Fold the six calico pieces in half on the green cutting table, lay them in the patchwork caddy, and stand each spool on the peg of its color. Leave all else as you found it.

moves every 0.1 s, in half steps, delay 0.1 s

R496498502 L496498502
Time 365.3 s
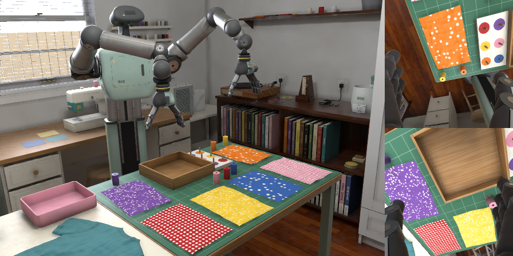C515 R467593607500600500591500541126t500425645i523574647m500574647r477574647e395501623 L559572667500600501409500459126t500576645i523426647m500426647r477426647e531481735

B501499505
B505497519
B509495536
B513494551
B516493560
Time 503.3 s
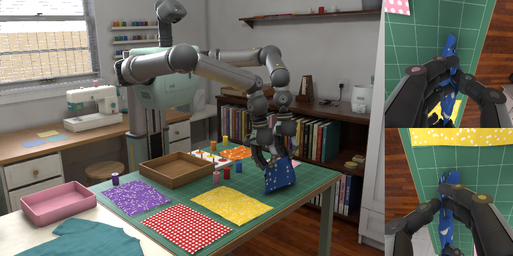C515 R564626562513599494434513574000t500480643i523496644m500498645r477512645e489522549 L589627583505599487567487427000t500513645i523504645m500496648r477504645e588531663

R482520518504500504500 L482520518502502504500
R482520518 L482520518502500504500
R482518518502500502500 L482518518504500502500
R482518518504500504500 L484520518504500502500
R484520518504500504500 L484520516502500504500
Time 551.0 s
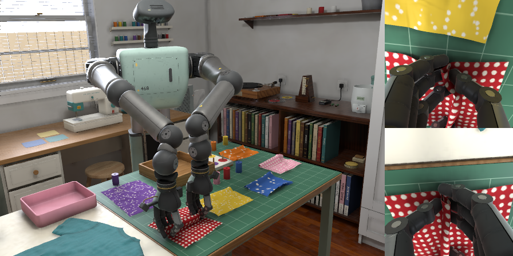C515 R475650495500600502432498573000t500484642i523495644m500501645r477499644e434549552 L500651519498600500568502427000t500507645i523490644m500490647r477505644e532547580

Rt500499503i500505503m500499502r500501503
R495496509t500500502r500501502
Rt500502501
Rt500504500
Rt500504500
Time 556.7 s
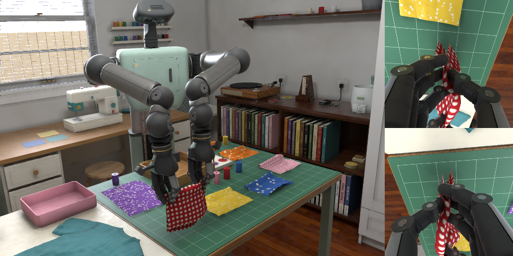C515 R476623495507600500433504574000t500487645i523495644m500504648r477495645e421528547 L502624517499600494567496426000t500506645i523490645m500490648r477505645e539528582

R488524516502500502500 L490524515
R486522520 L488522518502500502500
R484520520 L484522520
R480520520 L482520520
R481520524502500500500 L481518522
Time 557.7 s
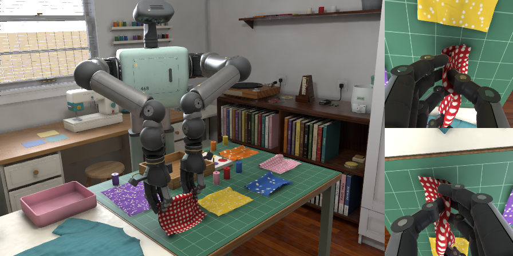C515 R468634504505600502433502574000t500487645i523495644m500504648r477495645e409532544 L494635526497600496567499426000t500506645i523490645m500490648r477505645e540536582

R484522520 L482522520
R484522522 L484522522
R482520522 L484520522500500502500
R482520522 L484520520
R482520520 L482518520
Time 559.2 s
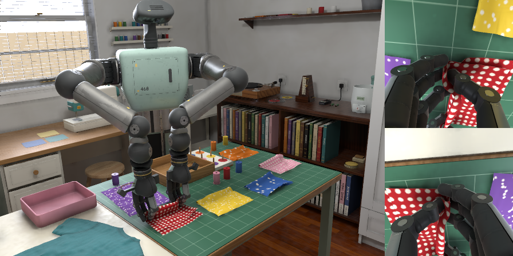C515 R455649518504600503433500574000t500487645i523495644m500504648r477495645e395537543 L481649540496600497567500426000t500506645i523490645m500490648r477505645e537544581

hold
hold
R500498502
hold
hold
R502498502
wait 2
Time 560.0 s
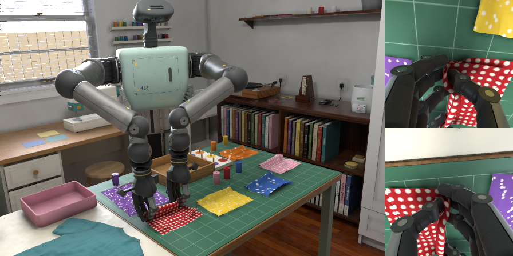C515 R456649518504600503433500574000t500488645i523495644m500504648r477495645e395537543 L481650540496600497567500426000t500506645i523490645m500490648r477505645e537544581

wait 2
R498498504t500506497i500503501m500494497r500503500 L498498504t500494497i500498500m500508497r500497500
R495498507t500496499i500516503m500506499r500515502 L497496506t500506500i500491501m500497499r500484503
R495496509t500486500i500528503m500515499r500526502 L495496509t500520500i500484501m500486499r500477502
R495496509t500482501i500530502m500519499r500529502 L495498509t500524500i500483501m500483499r500474501
R495496507m500518500r500522501 L495498509m500484499
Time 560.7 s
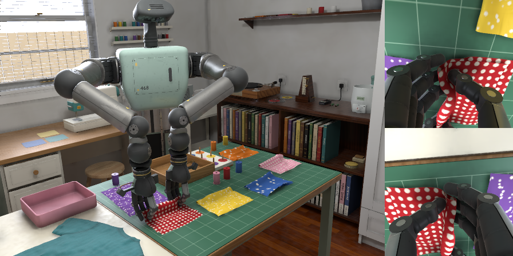C515 R455649519504600503433500574019t500478644i523518647m500515647r477516647e394537543 L480649541496600497567500426021t500519645i523477646m500480647r477486647e537544581

R495498507m500514500 L495498507t500512500m500491500r500485500
R497498508m500508500 L495498507m500496500
R497498508 L495498509r500495500
R495496509 L495498509
R495496509 L497498508
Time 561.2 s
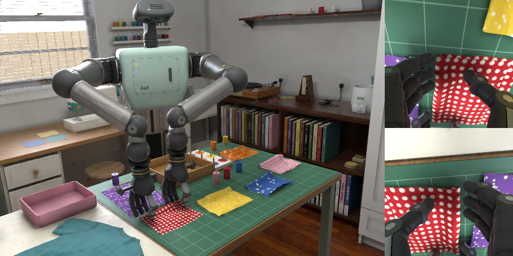C515 R453648521504600503433500574041t500470645i523529647m500529647r477529647e392537543 L479649542496600497567500426042t500531645i523471647m500471647r477471646e537544581

R495498509 L497498508
R495498507 L495496509
R495492507 L495492507
R497486506 L497486506
R497480506498500502500 L497480508
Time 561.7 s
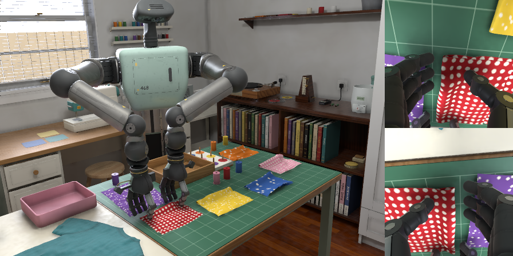C515 R452647522504600503433500574041t500470645i523529647m500529647r477529647e390536543 L478648544496600497567500426042t500531645i523471647m500471647r477471646e537544581

R497476506 L499474508500500498500
R499470506 L501470506502500498500
R498468504498500502500 L498470504
R498464500 L498466504502500498500
R498460502498500502500 L500460504502500498500
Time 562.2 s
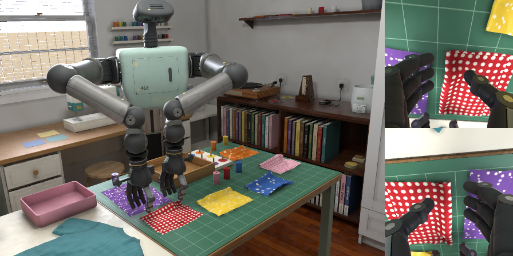C515 R451640523503600502433500574041t500470645i523529647m500529647r477529647e388531544 L477640545498600498567500426042t500531645i523471647m500471647r477471646e537539581

R500458502498500504500 L500458504504500498500e490462497
R500460502498500504500 L502460504504500498500e488452497
R500466502498500502500 L502466502e490462499
R500476502 L500476502502500498500
R500488502 L500488504
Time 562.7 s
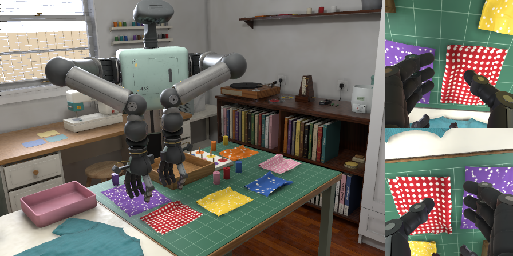C515 R451631522500600500433500575041t500470645i523529647m500529647r477529647e388526544 L478631545500600500567500426042t500531645i523471647m500471647r477471646e535530581

hold
R500498502
hold
R502498502 L502500502
R508504497 L506504497
R513512490 L511512491
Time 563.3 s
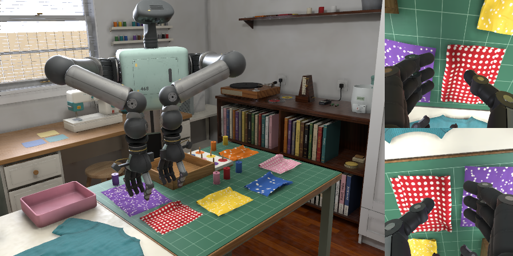C515 R451630522500600500433500575041t500470645i523529647m500529647r477529647e388526544 L478631545500600500567500426042t500531645i523471647m500471647r477471646e535530581

R520522482500500502500 L518522484
R525526475 L523528477500500502500
R531530472500500502500e558518497 L527532473
R531534472 L527534473500500502500
R529532474500500500500 L523532477
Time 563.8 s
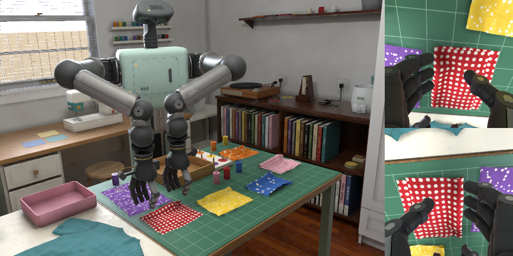C515 R458638515499600501433498574041t500470645i523529647m500529647r477529647e400531543 L484639538499600501567502426042t500531645i523471647m500471647r477471646e535535580

R522530479 L520530482
R514526486500500500500 L513528488500500500500
R509524493 L507524493
R506520497 L504522500500500500500
R502518500 L502518502
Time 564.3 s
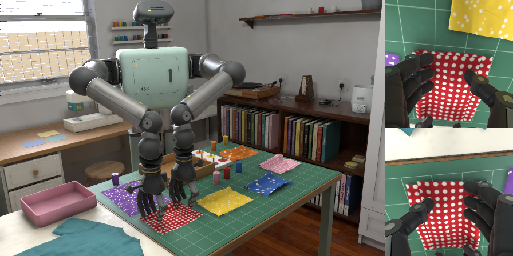C515 R462646511499600502433498574041t500470645i523529647m500529647r477529647e407537544 L487647534499600502567502426042t500531645i523471647m500471647r477471646e534540580

R500516502 L500516502
R498514502 L500514502
R498512502 L500510504
R500510502 L500508502
R500504504 L500504502
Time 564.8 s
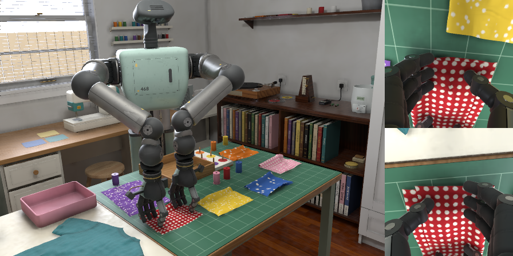C515 R462650510499600501433498574041t500470645i523529647m500529647r477529647e408539544 L487651534499600502567502426042t500531645i523471647m500471647r477471646e534542580

R498502504
Rt500499500 L500502502
hold
hold
R500502502t500499500
R502502500 L502500500
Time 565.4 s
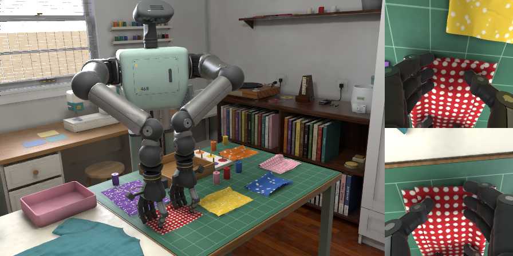C515 R462650510499600501433499574041t500470645i523529647m500529647r477529647e408540544 L487651534499600501567502426041t500530645i523471647m500471647r477471646e533543580

R504502498 L506500497
R506502497t500498501 L507502495t500501501
R509502495t500497501 L509500493
R511502493r500500499 L509500493
R511502491t500496501 L511502493t500503501
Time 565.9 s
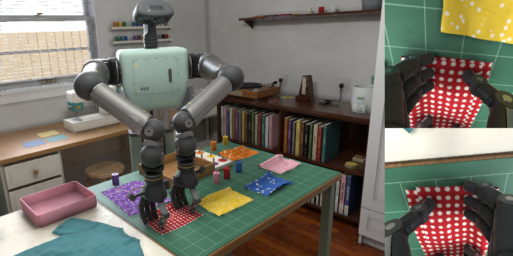C515 R464650509499600501433498574039t500472644i523529647m500529647r477529647e411540544 L489651532499600501567502426040t500529645i523471647m500471647r477471646e533543580

R509502491t500495502 L511502493
R507502493 L509502493t500504501
R507502495t500494502 L507502493
R506502497 L507502495t500505501
R504502498t500493501
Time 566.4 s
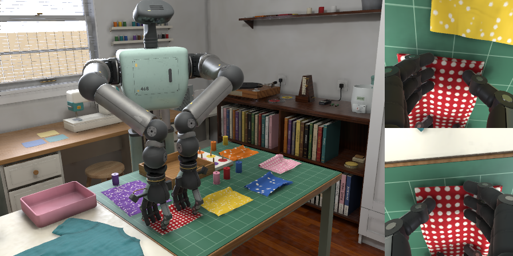C515 R466650507499600501433499574040t500471645i523529647m500529647r477529646e414541545 L491651530499600501567502426040t500529645i523471647m500471647r477471646e533543580

Rt500493501 L504502500
R502502500t500493501 Lt500505501
Rt500493501 Lt500506501
hold
hold
hold
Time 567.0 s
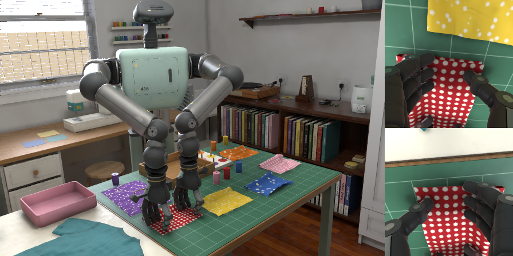C515 R466650507499600501433499574043t500469645i523529647m500529647r477529646e414541545 L491651530499600501567502426042t500531645i523471647m500471647r477471646e533543580

R500500502 L502500502
R500498502 L502496502
R500492500 L502492502
R500486502t500497501 L500486504
R500478502t500499500i500499500m500499500 L500478504t500498499
R498472504t500507498i500497499m500497499r500498500 L500472504t500497499
R496468502t500503499i500501500m500501500r500500501 L500468504t500497499
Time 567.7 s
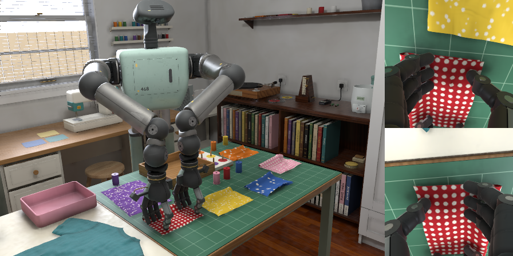C515 R466646506499600501433498574045t500466646i523528647m500528647r477529646e413538544 L491647530499600502567502426044t500533645i523471647m500471647r477471646e535540580

R498466502498500500500i500501500m500501500 L500466504498500498500t500498500
R500462502t500501500 L500462502e500472500
R500458502500500498500 L500458504t500499500
R498456502500500498500 L500458504
R498462502t500501500 L500462504
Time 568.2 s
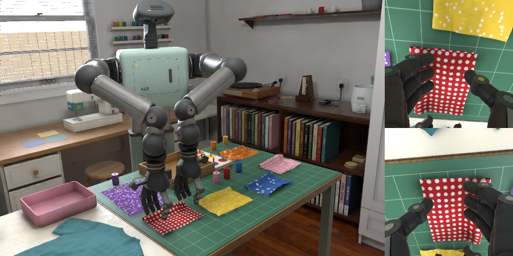C515 R466637506500600501433500574043t500468645i523528647m500529646r477529647e410532544 L492638530499600500567501426042t500531645i523471647m500471647r477471646e536533581

R500470502 L500468502
R500478502 L500478502500500498500
L500488502
R500494502
hold
